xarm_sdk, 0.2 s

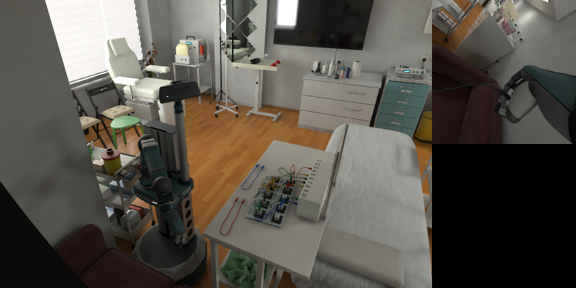R 481 557 1046, 28 4 -96, 37 92 14, 2, tips 18 34 106, 19 57 107, 6 45 62. Base. Camera 1021 1097 1915, -73 -47 -49, -53 85 -3
arm.set_servo_cartesian([481.5, 556.9, 1045.5, 171.6, 14.1, 156.2])
arm.set_gripper_position(15)
arm.move_thumb(17.7, 34.3, 106.2)
arm.move_index(18.6, 57.1, 106.9)
arm.move_middle(6.4, 45.1, 62.3)
base.move(0.0, 0.0, 0.0)

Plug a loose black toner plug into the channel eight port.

arm.set_servo_cartesian([481.3, 557.0, 1046.2, 171.6, 14.1, 156.2])
arm.set_gripper_position(0)
arm.move_thumb(18.1, 39.5, 104.2)
arm.move_index(19.5, 51.7, 104.4)
arm.move_middle(6.4, 45.1, 62.2)
base.move(0.1, 0.0, 0.0)
